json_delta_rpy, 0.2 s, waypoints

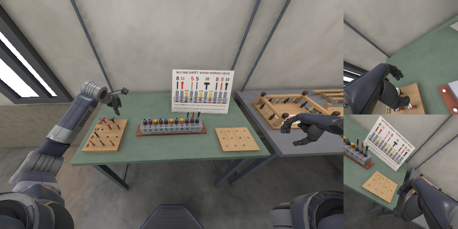R 348 -443 258, 0 1 -100, 100 0 0, 36, tips 15 21 125, 24 72 126, 7 72 125, -10 40 66, -21 40 59. L 603 309 156, 0 0 -100, -97 -26 0, 53, tips 15 -13 125, 23 -80 126, 7 -81 125, -10 -40 66, -21 -39 59. Base. Head 0 46. Camera 114 -1 616, 70 0 -72, 0 -100 0

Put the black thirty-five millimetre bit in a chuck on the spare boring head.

{"right": {"position": {"x": -0.1, "y": 0.1, "z": -0.2}, "grip": 0.37, "thumb": {"thumb_x": 0.2, "thumb_y": 0.1, "thumb_z": 0.0}, "middle": {"middle_x": 0.0, "middle_y": 0.2, "middle_z": 0.1}, "ring": {"ring_x": 0.0, "ring_y": -0.1, "ring_z": 0.0}, "little": {"little_x": 0.2, "little_y": 0.0, "little_z": 0.1}}, "left": {"position": {"x": 4.2, "y": 48.7, "z": -8.6}, "rotation": {"roll": 0.0, "pitch": 0.1, "yaw": 1.5}, "grip": 0.54, "thumb": {"thumb_x": 0.1, "thumb_y": -0.1, "thumb_z": 0.0}, "index": {"index_x": 0.0, "index_y": -0.2, "index_z": 0.0}, "middle": {"middle_x": 0.0, "middle_y": -0.1, "middle_z": 0.0}, "ring": {"ring_x": 0.0, "ring_y": -0.2, "ring_z": -0.4}, "little": {"little_x": 0.2, "little_y": 0.1, "little_z": 0.1}}, "head": {"pan": 0.0, "tilt": 0.1}}
